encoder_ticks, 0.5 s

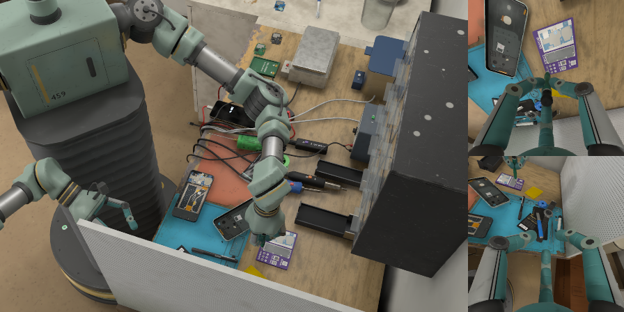R joints 78 31 -126 142 15 -94 -131, 411 -30 141, 71 50 -50, 49 -86 -15, 36, tips 0 -26 146, 23 13 147, -22 12 146. L joints 60 36 -56 82 107 -125 -46, 560 275 99, 0 0 -100, 58 82 0, 7, tips 0 14 146, 10 -5 147, -8 -3 146. Torso joints 377. Base. Camera 1015 -79 1259, -50 29 -82, 48 87 1
2933,2402,609,3668,2218,975,563,36,0,-26,146,23,13,147,-22,12,146,2728,2463,1416,2981,3270,629,1527,7,0,14,146,10,-5,147,-8,-3,146,377,0,0,2048

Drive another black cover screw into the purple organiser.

2933,2402,609,3668,2219,975,563,36,0,-25,146,22,13,146,-22,12,146,2744,2469,1419,2999,3309,593,1432,18,0,-14,128,-12,14,129,12,15,128,377,0,0,2048
